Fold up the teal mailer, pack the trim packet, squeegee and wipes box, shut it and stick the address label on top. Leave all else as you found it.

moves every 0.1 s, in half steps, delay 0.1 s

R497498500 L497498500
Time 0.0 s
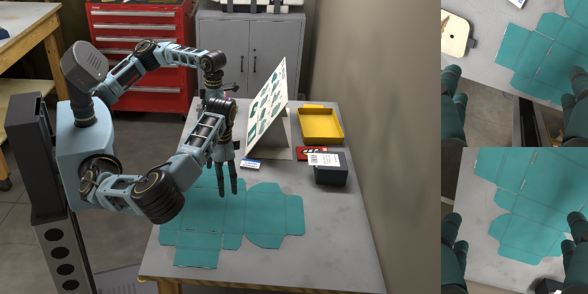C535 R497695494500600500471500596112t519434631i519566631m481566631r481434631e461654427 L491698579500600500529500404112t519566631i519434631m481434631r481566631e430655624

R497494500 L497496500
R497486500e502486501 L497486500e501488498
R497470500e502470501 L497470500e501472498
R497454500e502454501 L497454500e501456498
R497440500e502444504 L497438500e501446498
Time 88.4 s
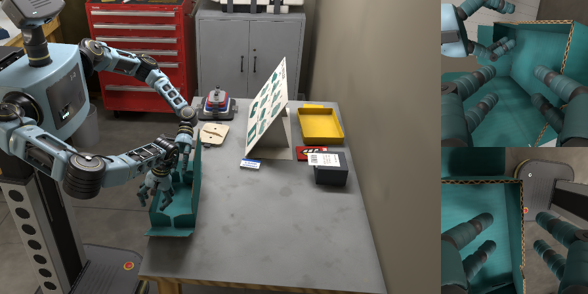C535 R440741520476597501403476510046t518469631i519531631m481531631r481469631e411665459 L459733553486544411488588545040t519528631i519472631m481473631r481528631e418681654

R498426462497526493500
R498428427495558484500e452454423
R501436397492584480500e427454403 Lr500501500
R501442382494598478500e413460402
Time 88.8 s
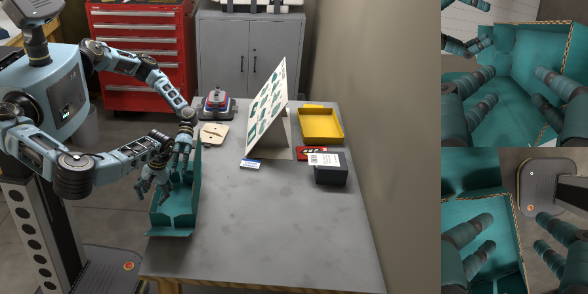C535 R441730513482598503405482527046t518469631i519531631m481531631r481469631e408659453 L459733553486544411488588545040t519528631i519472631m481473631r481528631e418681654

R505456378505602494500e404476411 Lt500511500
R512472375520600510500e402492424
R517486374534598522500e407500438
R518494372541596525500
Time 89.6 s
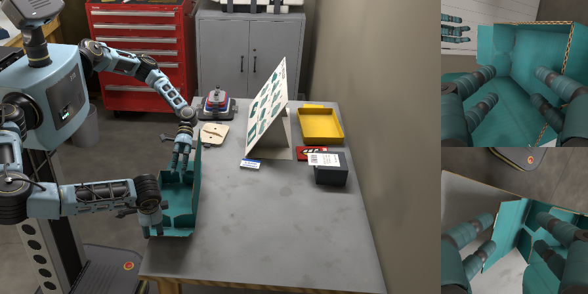C535 R445724475491589545479455587046t518469631i519531631m481531631r481469631e379656430 L459733552486544411488588546040t518529631i519472631m481473631r481527631e418682654

R507590409548548505500
R504610444536530501500
R500594476523516499500 Lt500509501
R499560494
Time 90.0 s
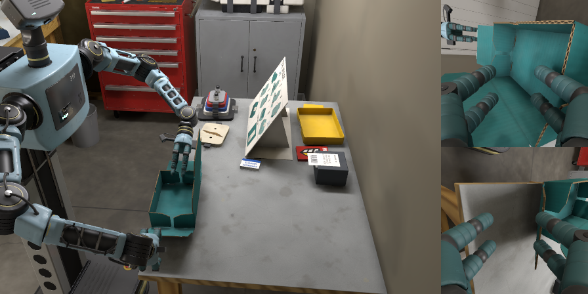C535 R447738461502574567503433574046t518469631i519531631m481531631r481469631e376664430 L459733552487544411489588546041t519529631i519472631m481473631r481528631e418682654

R499526502
R499508502498500499500
Lt501509501r500503500
hold
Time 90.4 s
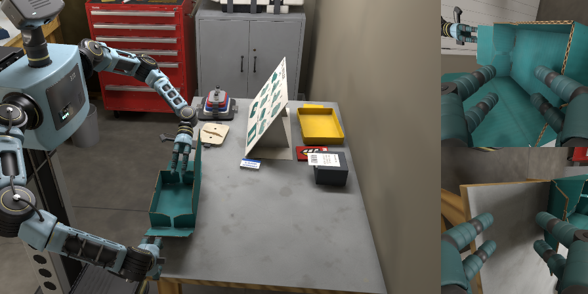C535 R447743461504572569504431572046t518469631i519531631m481531631r481469631e377668432 L459733552487544411488588546040t518529631i519472631m481473631r481528631e418682654

Lt501508501
hold
R499498504e506494502
R499496504 Lt500509501
Lr500504500
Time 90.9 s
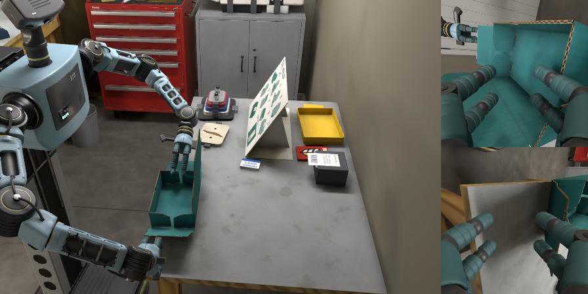C535 R447743461504572569504431572046t518469631i519531631m481531631r481469631e377668432 L459733552487544411489588546040t519528631i519472631m481473631r481527631e418682654

hold
hold
R499510522 L494508501497500493500
R501518540 L492510501498500489500
R500508552497500500500
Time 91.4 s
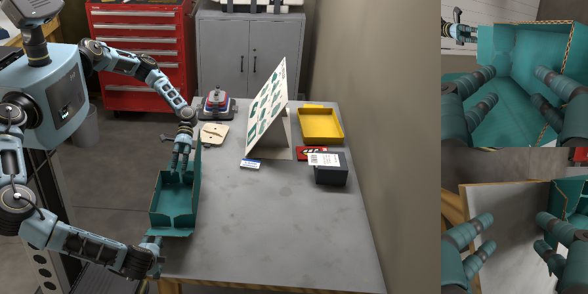C535 R447743462504572569504431572046t518469631i519531631m481531631r481469631e378667432 L459733552487544411489588545040t519528631i519472631m481473631r481528631e418681654

R500488552493500500500 L493510500497498493500
R501468550490500500500
R501456550 Lt500510500r500504501
R500452552493500500500
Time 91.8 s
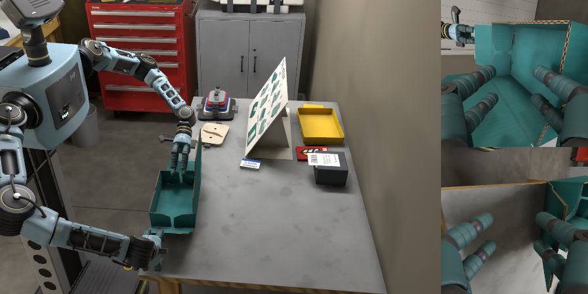C535 R447743469504574567504433574046t518469631i519531631m481531631r481469631e377666432 L458733552489545411493589546039t519527631i519472631m481473631r481528631e417681655

R502452556494500501500
R502456558494498501500
R501460563494500501500e508480499 Lt500511501
R502466566494500501500
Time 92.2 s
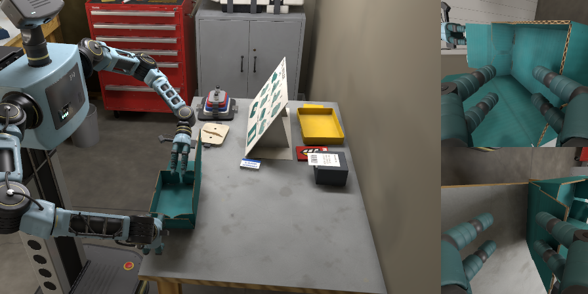C535 R448735478503577564504436577045t518469631i519531631m481531631r481469631e376663430 L458733552489545411493589546039t518527631i519472631m481473631r481528631e417681655

R502474568494500501500
R502484568 Lt501512501
R502492568
R502502568
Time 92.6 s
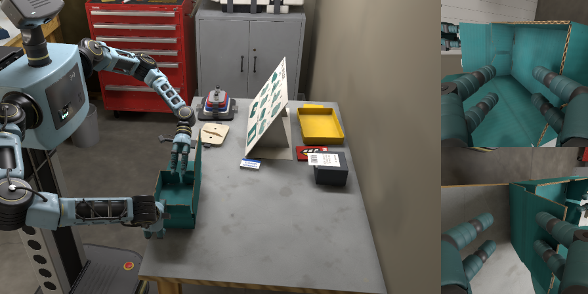C535 R448731488503579561504439579045t518469631i519531631m481531631r481469631e379661431 L458733552489545411493589546039t518527631i519472631m481473631r481528631e417681655

R502510568498500499500 L494510501t501512501r500503500
R501524570496500499500
R501536570487500501500e546508526
R501548563474500501500e558500532 Lt501513501
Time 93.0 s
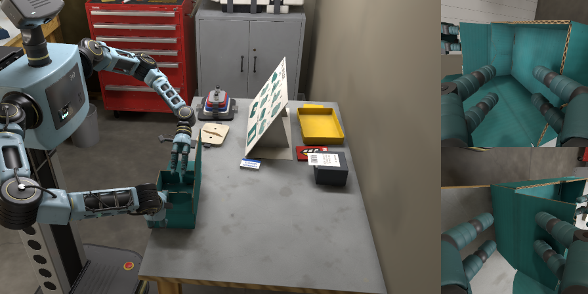C535 R449732499503580561504439579045t518469631i519530631m481531631r481469631e383663433 L458733552489545411493589546039t519527631i519472631m481473631r481528631e417681655

R500554554462500502500i500501499
R499550539454500502500i500502500
R500544524450500501500
R501532516447500501500i500502500
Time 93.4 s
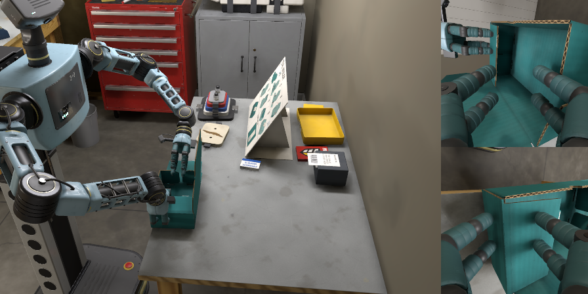C535 R449740507502588547505453588045t518469631i519530631m481531631r481469631e392662438 L458733553489545411493589546039t519527631i519472631m481473631r481528631e417681655

R500522510444500502500 Lt500513501r500503501
R501516508444500502500i500501500
R500514507450500501500t500500501m500500501 Lr500502501
R500510503464500501500i500500501
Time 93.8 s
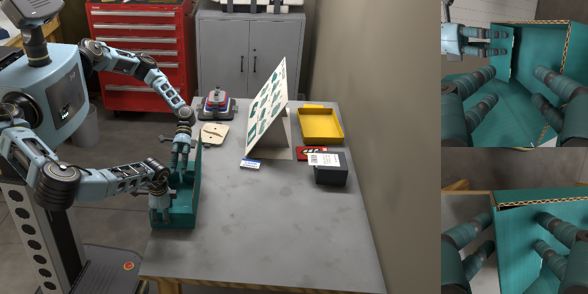C535 R449745509500598520505480598047t518469631i519532631m481531631r481469631e402660446 L458733553489545411493589546039t519528631i519472631m481473631r481529631e417681655

hold
Ri500499501 Lt500513501r500502500
hold
hold
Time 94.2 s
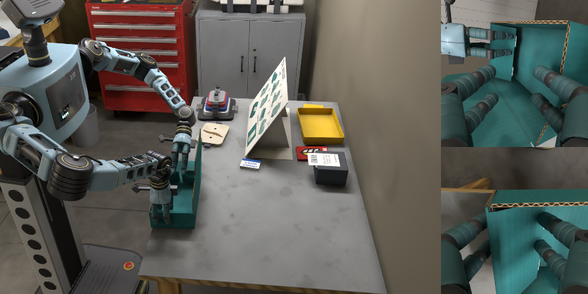C535 R449746509500600505505495600048t518469632i519532631m481532631r481469631e407659451 L458733553489545411493589546039t518528631i519472631m481473631r481528632e417681655

R498506499496500499500t500506500r500505501 Lt501514501
R500512497493500500500r500505500e513498517
R498518496490500500500t500501499i500498499m500499499r500501500
R497522493t500506498i500488498m500488498r500509498
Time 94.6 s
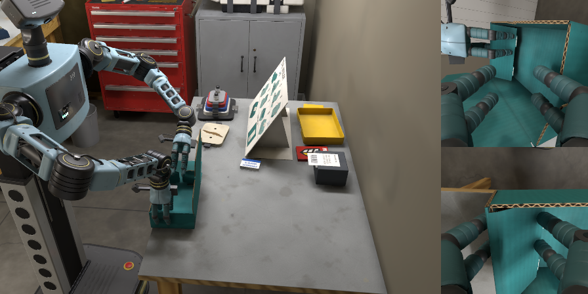C535 R449746509500600503505497600045t518471632i519532632m481531631r481470631e407659452 L458733553489545411493589546040t519528631i519472631m481473631r481529631e417681655

R497524493494500501500t500506498i500487497m500487497r500509498
R497522490t500506499i500491498m500490498 Lt500513501
R497518490t500505499i500494499r500508498 Lr500501500
R499514492t500507499i500493499m500493499r500510498
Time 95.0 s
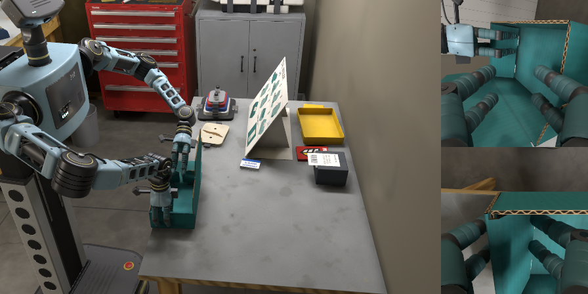C535 R449750508500600500505500600032t518475630i519524630m481523630r481475630e408659454 L459733553489545411493589546040t519528631i519472631m481473631r481529631e417681655

R499508492t500508499i500492499m500493499r500511498
R499506492t500508499i500492499m500491499r500511498
R499502492501500496500t500508498i500491498m500490498r500512497
R497502490500500493500i500489497m500488497
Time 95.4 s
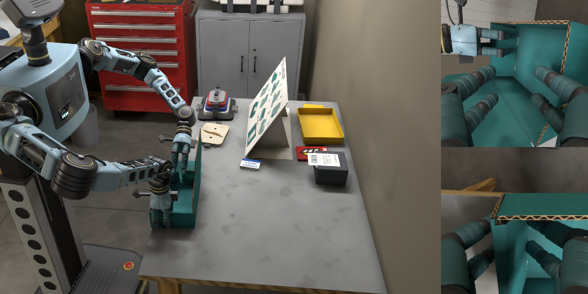C535 R449751507500600499505501600024t518480630i519520630m481520629r481480629e408660453 L458733553489545411493589546040t518529631i519472631m481473631r481528631e417681655

R497502490499500484500t500508498i500487496m500487496r500513496 Lr500501499
R496500492498502476500i500486495m500486495r500513495 Lt501512500
R496500492497500470500t500508498i500485495m500484495r500514495 Lt501511500
R496498492498500469500t500509497i500484495m500483494r500515494 Lr500503500
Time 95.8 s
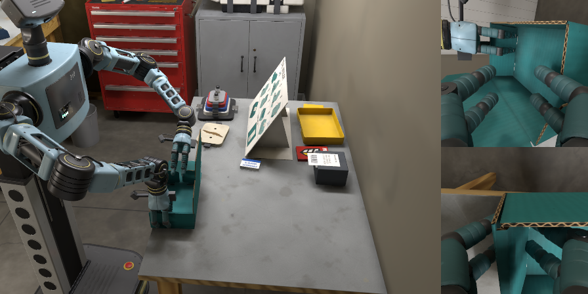C535 R449751506507600499505500600021t518482630i519519630m481519630r481482630e407659451 L458733553489545411493589546041t518529632i519472631m481473631r481527630e417681655

R497498493499500474500i500483494m500483493r500516493
R496498495500500480500t500510496i500482493m500482492r500517492 Lr500504501
R498498496499500487500t500511496i500481493m500482492r500518492
Ri500481493m500482492r500519491 Lr500505502
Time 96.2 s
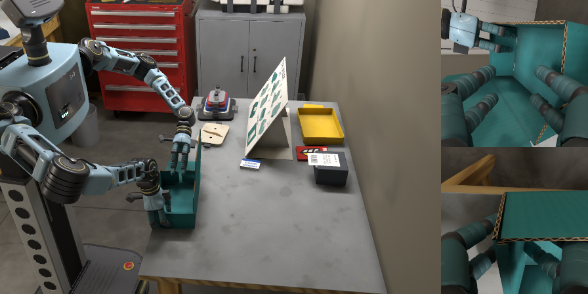C535 R449750505520598499505500600019t518483629i519518629m481516629r481483629e404659448 L458733553489545411493589546041t519529631i519472631m481473631r481526630e417681655

Lt500509501
Rt500510496m500485493r500519490
Lr500506501
Rt500509496i500490495m500488494r500518490 Lt500508500
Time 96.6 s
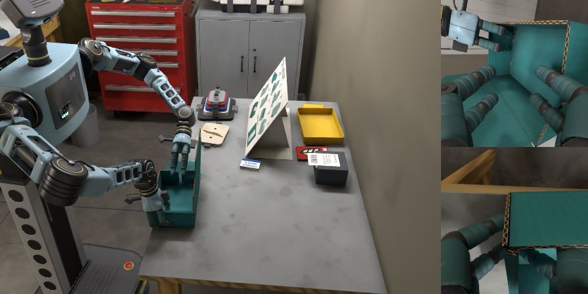C535 R449750504523597498505500600005t518488627i519508626m481509627r481488628e404659447 L458733552489545411493589546041t519530631i519472631m481473631r481526631e417681655

Rt500510496i500488494m500487493r500519489 Lr500506501
Ri500487494m500485493r500520489 Lr500507501
Rt500511495i500486493m500484492r500521488 Lt500508501
Ri500485492m500483491r500522487
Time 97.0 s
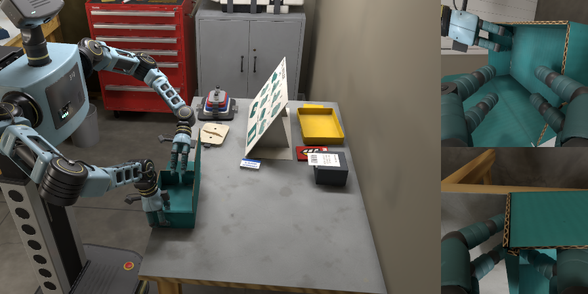C535 R449750504523597498505501600004t518488627i519508626m481509627r481489627e404659447 L458733552490545411493589546041t518529631i519472631m481473631r481527631e417681655

Rt500512494i500484492m500482490r500523486 L496508499t500499501i500506500m500507500r500497501
R500500503t500513494i500483491m500482489r500524485 L495500496t500489500i500512500m500513500r500488500
R499502502500500500500i500483490m500481488r500525484 L494488491t501488500i500512500r500488500
Rt500514493i500481489m500479487r500526483 L495472486t500489500i500505500m500506500r500493500
